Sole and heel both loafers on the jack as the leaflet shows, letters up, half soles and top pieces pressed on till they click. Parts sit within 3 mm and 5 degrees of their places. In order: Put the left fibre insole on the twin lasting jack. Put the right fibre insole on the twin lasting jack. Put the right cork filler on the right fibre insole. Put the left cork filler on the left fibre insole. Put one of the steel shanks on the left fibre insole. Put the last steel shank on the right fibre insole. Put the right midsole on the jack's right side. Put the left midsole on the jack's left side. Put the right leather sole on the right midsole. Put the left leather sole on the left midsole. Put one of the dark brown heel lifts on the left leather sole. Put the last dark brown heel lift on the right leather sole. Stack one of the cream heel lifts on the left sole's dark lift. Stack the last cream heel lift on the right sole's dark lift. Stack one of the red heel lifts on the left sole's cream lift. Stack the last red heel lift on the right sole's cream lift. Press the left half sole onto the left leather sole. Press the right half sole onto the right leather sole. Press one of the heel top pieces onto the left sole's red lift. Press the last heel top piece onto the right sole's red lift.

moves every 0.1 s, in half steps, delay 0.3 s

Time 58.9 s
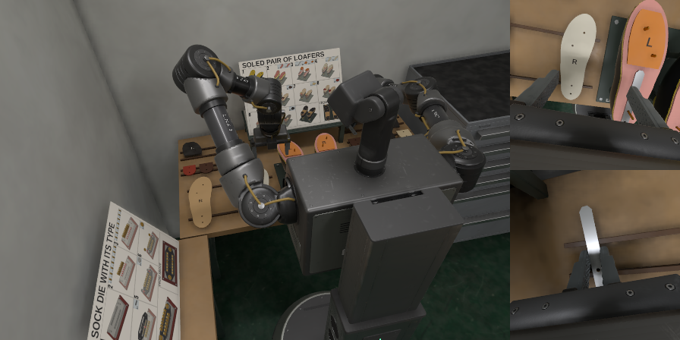C544 R592763581486592536597506523017e628676504 L495717490499598518600500509103e452612456

L474600520488506501500e489588541
L492608508490504502500e497596544
L502608500490504500500
L502600498492504500500
L502576498494504499500
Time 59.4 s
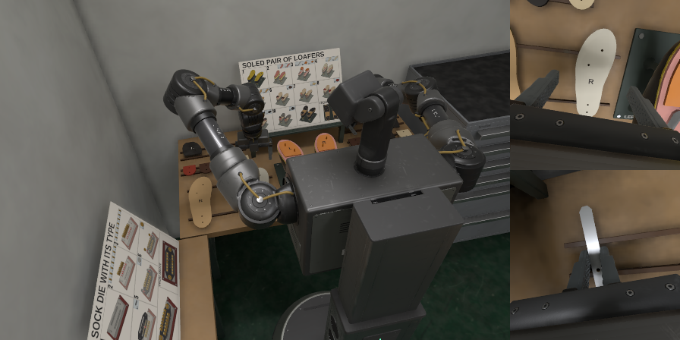C544 R592763581486592536597506523017e628676504 L482735500500600506600500504103e440631462

L502552498
L502526498
L500510498500500500500
hold
L500498500
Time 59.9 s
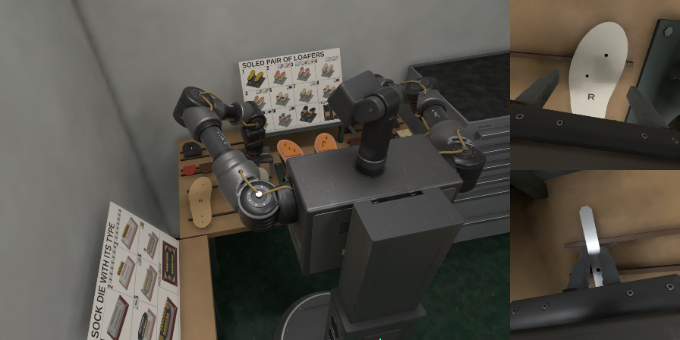C544 R592763581485592536597506523017e628676504 L482755500500600500600500501103e442649469

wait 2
R500482500
R501462496
R504438481
R508426461500502500500
R512414444e568432485
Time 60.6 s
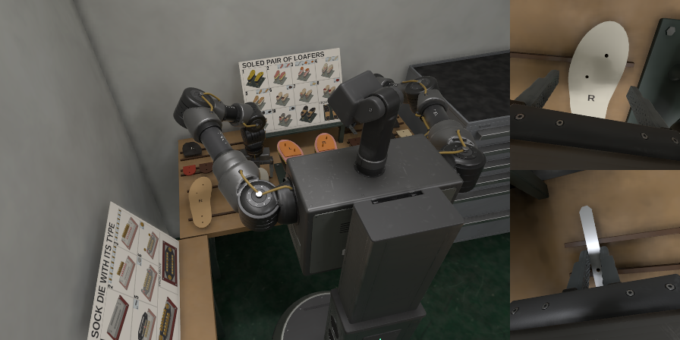C544 R592761581486592536597506523017e628675504 L482755500500600500600500501103e442650469

R514412433500502500500e571428478
R515414427
R514416423498502500500
R512416424498502500500
R507422421498502500500
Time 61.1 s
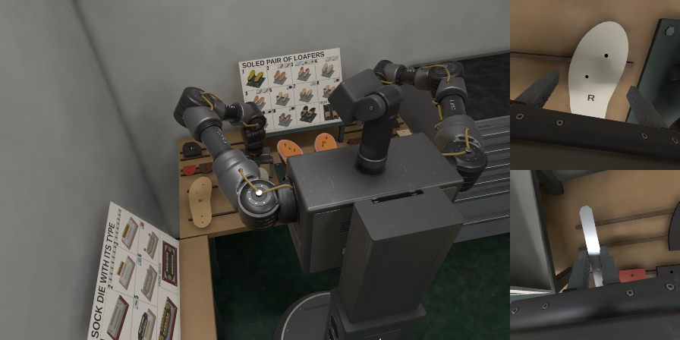C544 R594742570486592537597506522017e642661502 L482755500500600500600500501103e442649470

R493432413
R479442406500502498500
R462462402500504498500e498460490
R450478404
R440492403498502500500
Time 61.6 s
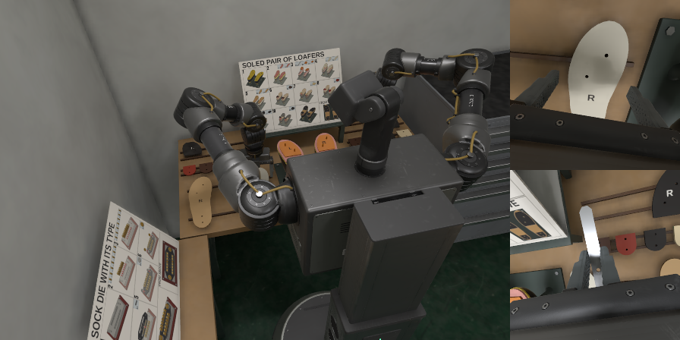C544 R595723549486592537598506521017e655648495 L482755500500600500600500501103e442649469

R436498405498502500500e447458510
R436502405e430448509
R434500406498502500500e418450510
R434502404498502500500e405446505
R434502406e396450502
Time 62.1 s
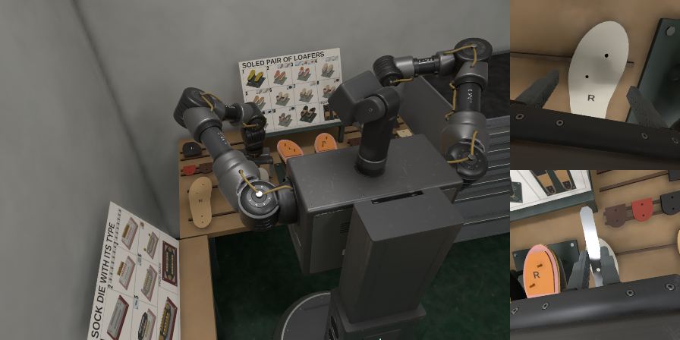C544 R582719526487592538598506518017e650640494 L482755500500600500600500501103e442650469

R436502405498502498500e385456499
R437500407e380466494
R438500413500502500500e377454480
R443502418e378450467
R458500438500502500500e405462468
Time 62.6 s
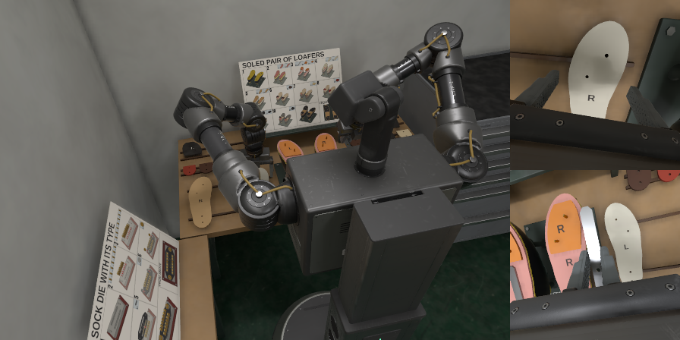C544 R566720503488592538598506516017e626627496 L482755500500600500600500501103e442650469

R472500455e438480479
R487500476e469494490
Re491498496
R500500500
hold
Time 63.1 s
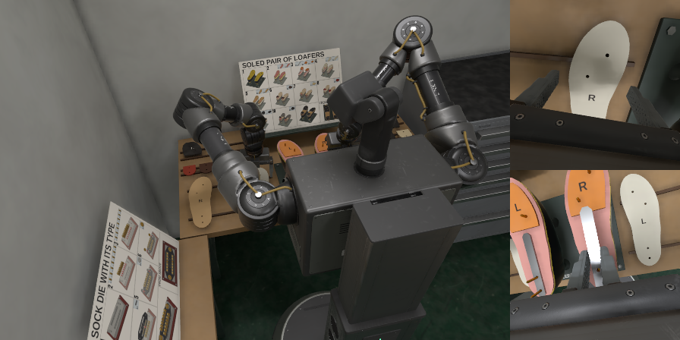C544 R555720487489592538599506515017e600618490 L482755499500600500600500501103e442650469

hold
R500506500 L500512500
R502514502 L502524500e501524506
R502518502 L502534500e495540505
R500520502 L500534500e497540505
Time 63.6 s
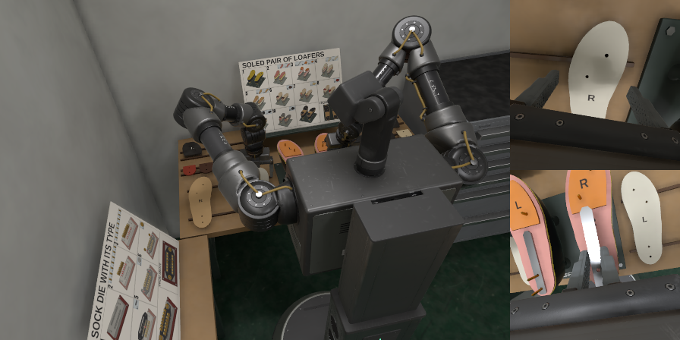C544 R555720486489592538599506515017e599618489 L482755500500600500600500501103e442650469

R500524498 L500532498
R500530500 L500526500
R500532500501500496500
R500528500502500491500 L500506500
R500516500
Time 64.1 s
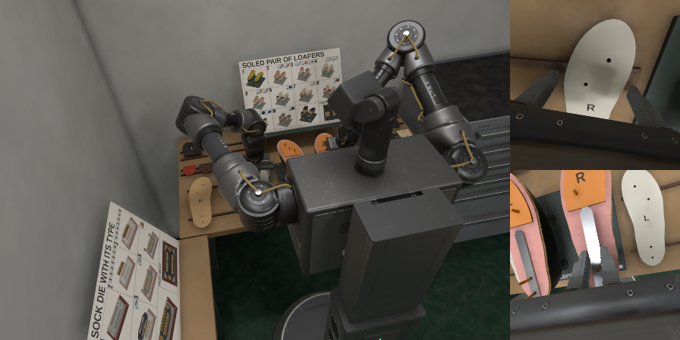C544 R555725486489592538599506515017e597622491 L482763499500600500600500501103e441657471

hold
hold
L502500502500500500460
L502500502500500500460
L500500500500500500460
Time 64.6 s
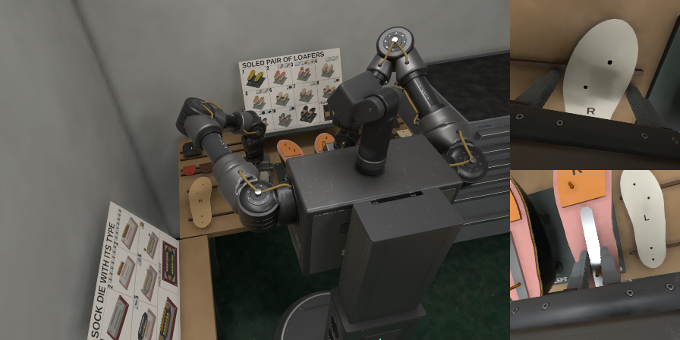C544 R555730486492592539599502515017e591626492 L482764499500600500600500501103e441658471

L500500500500500500460
L500500500500500500490
L500500500500500500490
L500500500500500500490
hold
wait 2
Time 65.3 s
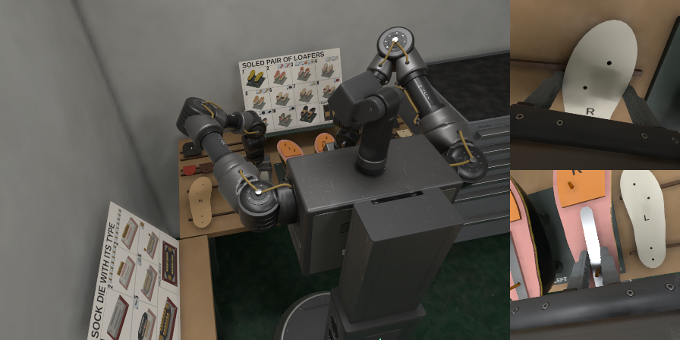C544 R555730486492592539599502515017e591626492 L482764500500600500600500501090e442659471

R500500500500500500513 L500482500
L502462500
L506432501
R500498500 L511412502
R500482500 L513394503
R502462502498500500540 L517390502
R510442510498500498540 L519388502e515420482
R523434522496498499540 L523390503
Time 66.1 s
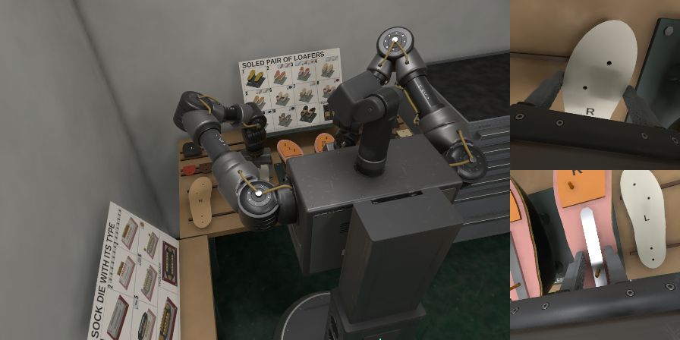C544 R555730486492592539599502515030e591626492 L483752500500600501600500501090e441651469

R545452545491496498540 L538394506498498500500
R566478569487496497534e640506514 L556404510
R580498583485496497500e642526514 L579432515
R582502584483496498500e633532508 L596460520
R579508581483496496500e614538506 L609486519
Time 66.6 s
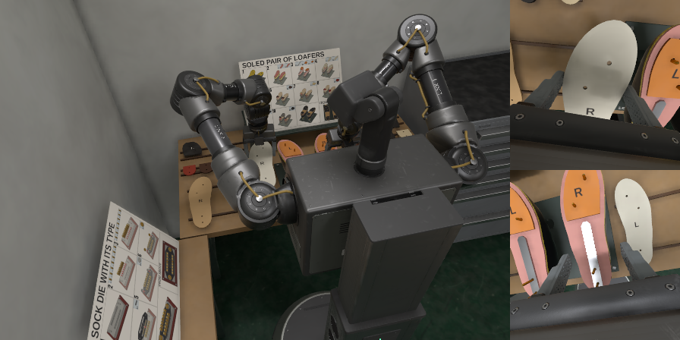C544 R559717491493593536599501517081e607617490 L489725500500600500600500502090e444632465

R574520578482494494500e587540503 L611502519500498500500
R561550564480494494500e552548511 L611512519
R544578550480494494500e524562523 L611514521
R522602528482494494500e497574533 L613514520
R506612509485494495500e477576534 L611514521
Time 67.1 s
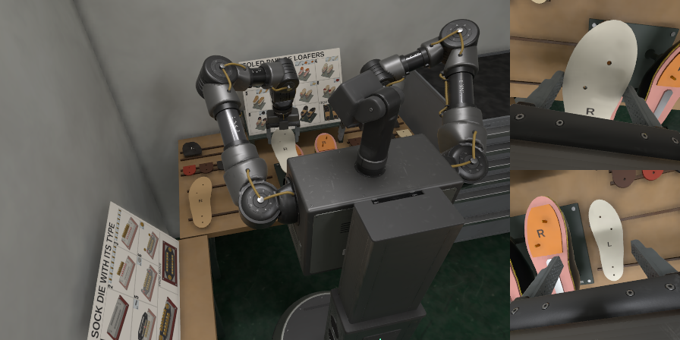C544 R578719511495598521598501520104e637626493 L512716505500600499600500503090e464627471

R493612497485494495500 L606514518
R490600494487496497500 L596512516
R490578494491498498500 L576508512
R495554495495498497500 L553504509
R498526498498498498500 L526502505
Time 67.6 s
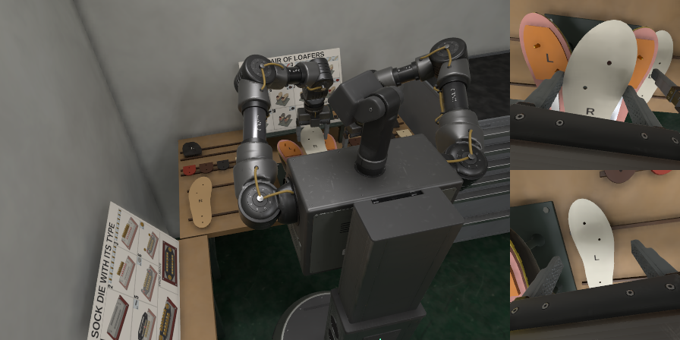C544 R584743517498600505597500525104e636643500 L539719510500600499600500503090e491632476

R498510498
hold
hold
hold
R500510498 L500506500500498500500
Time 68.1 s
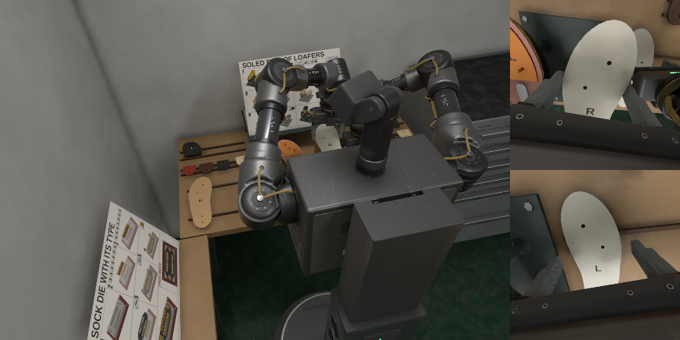C544 R583755517500600500596500527104e632652503 L551721512500600500600500503090e503634476

R500522498 L500512500
R500532498 L498518502
R500534500 L498518502
R500532500 L500522500
R502526498 L500524498
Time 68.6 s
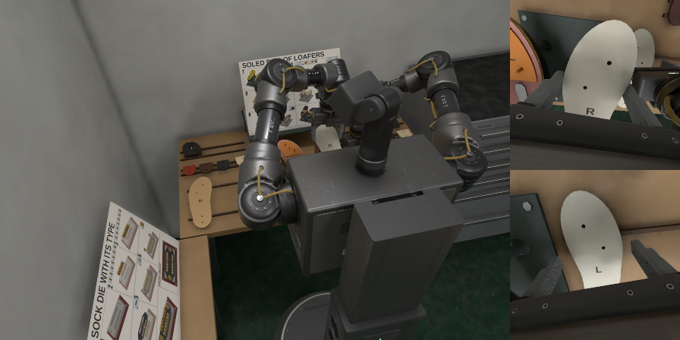C544 R582757516500600500596500527104e632653503 L551722512500600500600500504090e503635476

R500514500 L500528500
L500524500
L500516500
hold
hold
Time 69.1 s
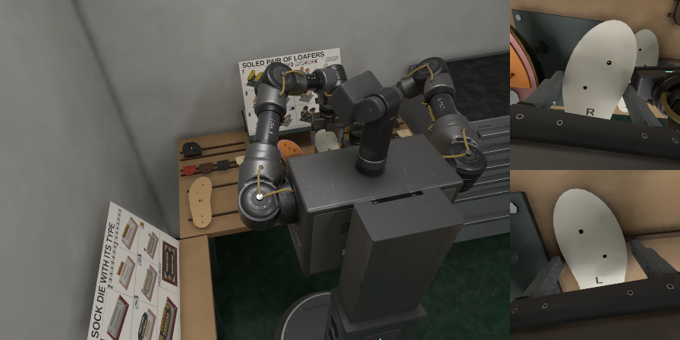C544 R583764516500600500596500527104e631658504 L551728512500600500600500504090e503639477

R500502500500500500460
R500502500500500500460
R500502500500500500460
R498500498500500502460
R498500498498500502490
R500502498498500502490
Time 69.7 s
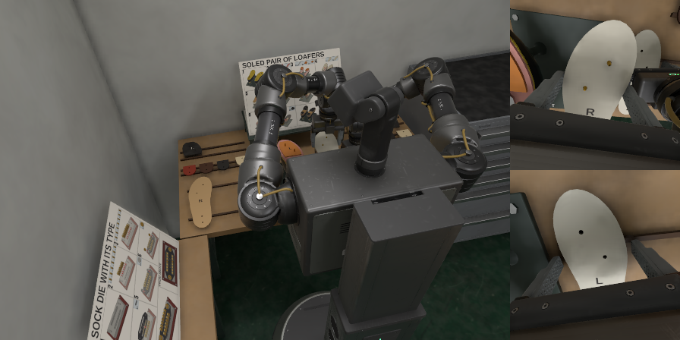C544 R583764517501600500596499527100e630658504 L551730512500600500600500504090e503640478

R500502500500500500490
hold
hold
hold
R500482500 L500500500500500500514
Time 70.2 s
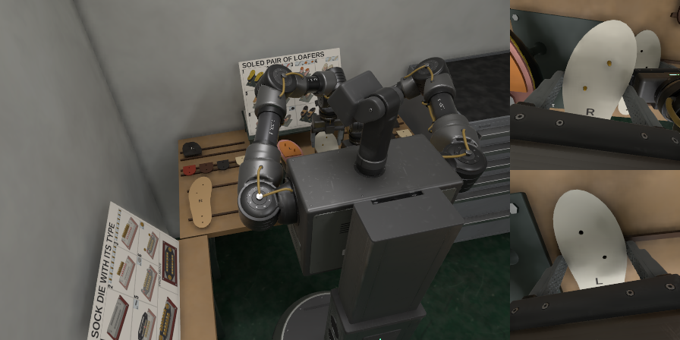C544 R582764516500600500596500527090e631658504 L551730512500600500600500504090e503640478

R500460500
R502428502e510442490
R506406501 L500496500
R506388501 L498482498
R508382500 L493466497
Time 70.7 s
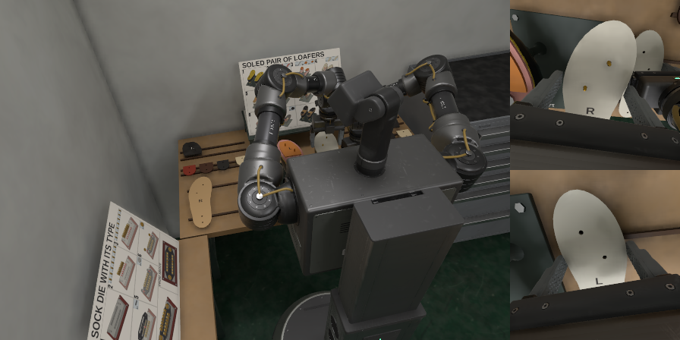C544 R583759517500600500596500527090e631656503 L551730512500600500600500504101e503640478

R506380501 L466460493
R500382500 L436466487
R476390495e488426472 L406478484e403468497
R447404491e459436480 L392490483e394474493
R415440486e427460495 L385498480
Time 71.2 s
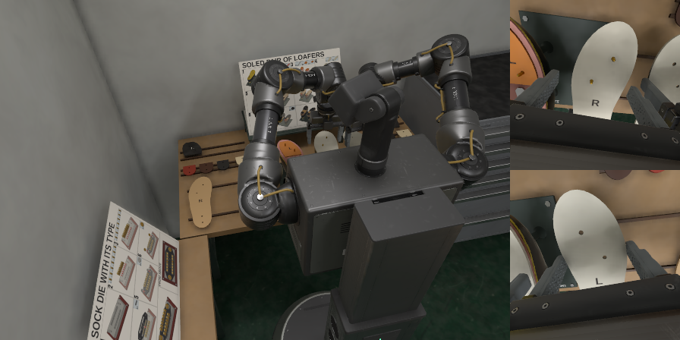C544 R585731517500600501596500527090e636638498 L547724511500600500600500504104e500637477

R392474485e407484506 L385500480
R384500484e395500509 L387498482
R382510483e393508507 L387500482
R381512481e392514503 L387504480
R381512481e391516497 L389510479
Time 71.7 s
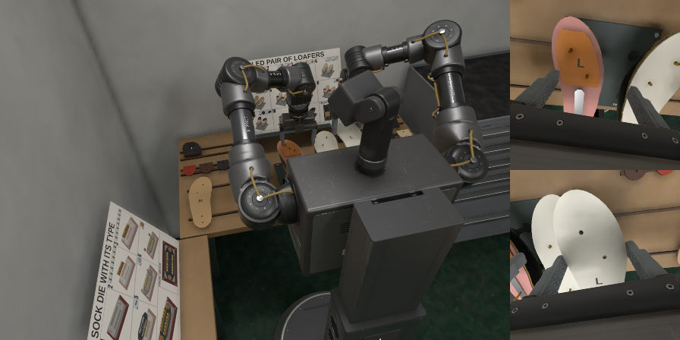C544 R567715514500600500596499527090e625625495 L521722507500600500600500504104e475631475

R384512483e391516489 L391518481
R384512483e392518483 L391526481
R388512484e395522478 L393536480
R396510482e400522473 L395542480
R419508487e423516474 L398546481500498500500
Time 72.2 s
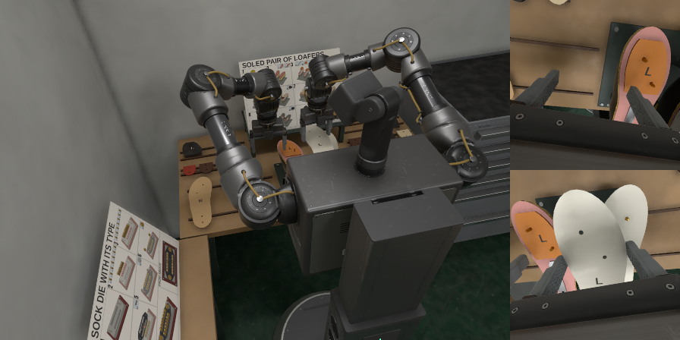C544 R538718510501600500596499527090e597628495 L493724502500600500600500504104e450631467

R443506490 L398546481
R472502496 L400546483
L400544483
L400546483e437546456
L398546483e441548456
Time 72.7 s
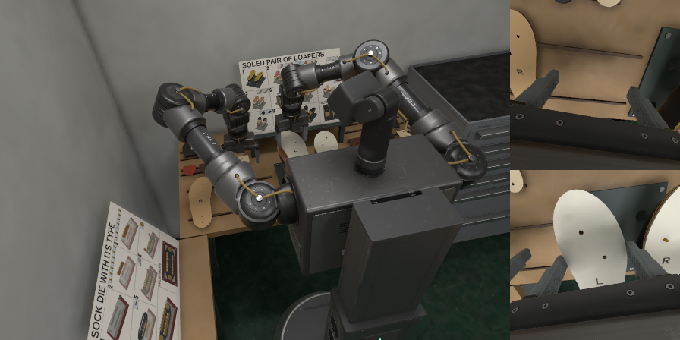C544 R517720506501600500596499527090e575633489 L467735497501600500600499505104e431638458

R500500500 L398548481e447548456
L398546481e451550455
L402544483e455546455
L413540484
L432530488
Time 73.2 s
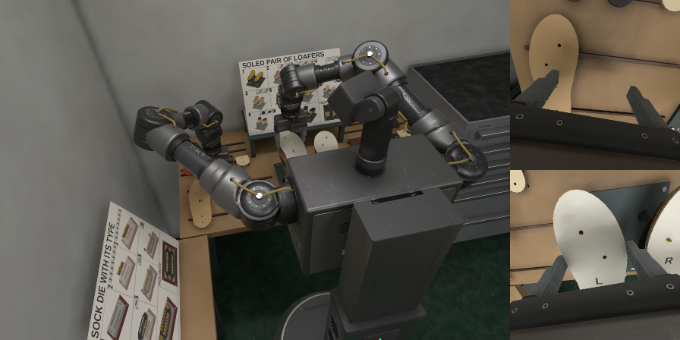C544 R516720507500600500596500527090e574633488 L442747493501600500600499505104e416648447

L453520492
L476510495
hold
hold
hold
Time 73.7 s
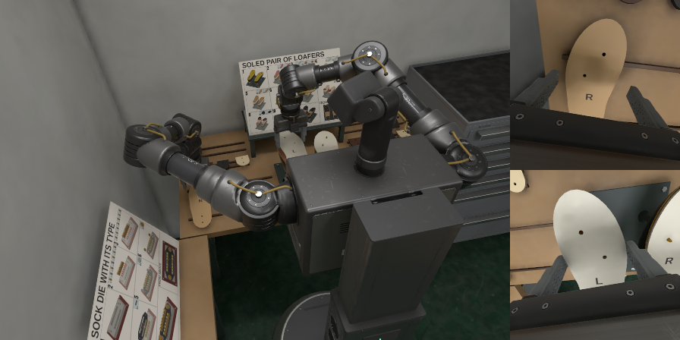C544 R516720507500600500596500527090e574633488 L424755490501600500600499505104e408656439

hold
hold
hold
L502498500
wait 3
R500506500 L500512502
R502512502 L500524502
R502518502 L500534502e499532504
R500518502 L500534500e501534506
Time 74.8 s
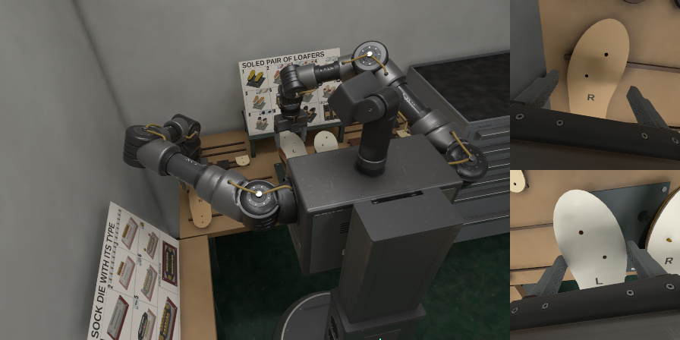C544 R517720507500600500596500527090e574633488 L424755490500600500600500505104e408657438

R500522500 L500532498
R500526498 L502524500
R500530500 L500514500
R500526500
R500516500 L500500500
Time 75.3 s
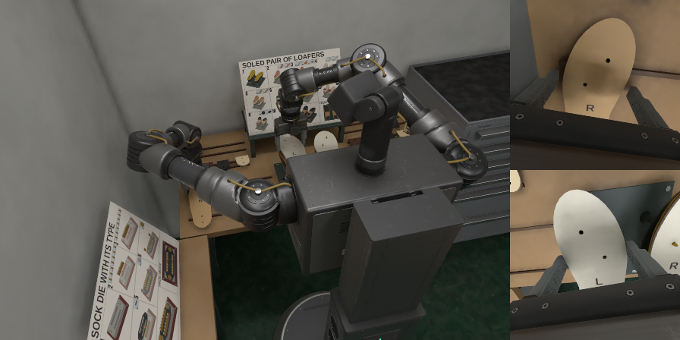C544 R517725507500600500596500527090e573636489 L424763490500600500600500505104e408662440

hold
hold
L500500500500500500460
L500500500500500500460
L500500500500500500460
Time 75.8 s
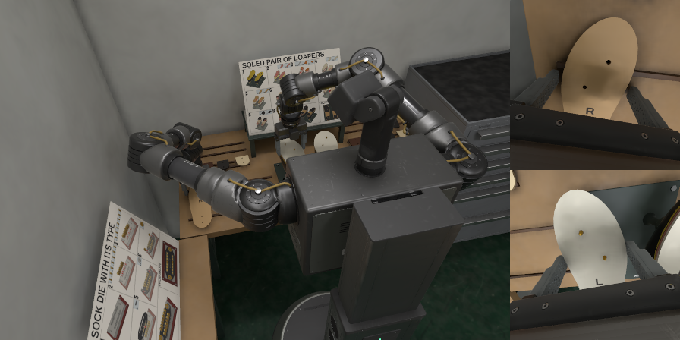C544 R517729507500600500596500527090e573639490 L424764490500600500600500505104e408664440

L502500500500500500490
L502500500500500500490
L500500500500500500490
L500500500
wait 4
R500500500500500500514 L502482500
L508462500
L530444506
R502498500 L557438510
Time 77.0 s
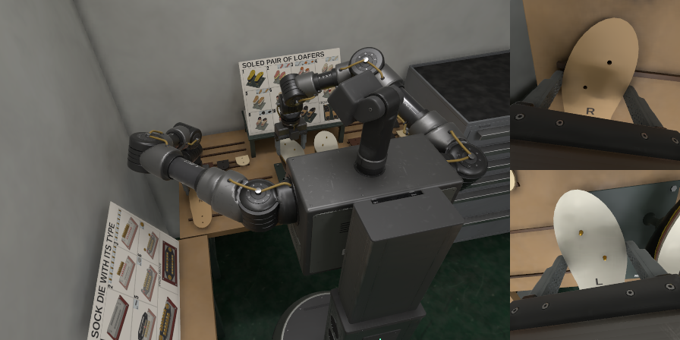C544 R517729507500600500596500527090e573639490 L424764490500600500600500505092e408664440

R504482499 L583438515
R511466502 L596442516
R538460506 L600442517
R570466509 L602444517e548462549
R599478513500500500503 L602444517e556448549
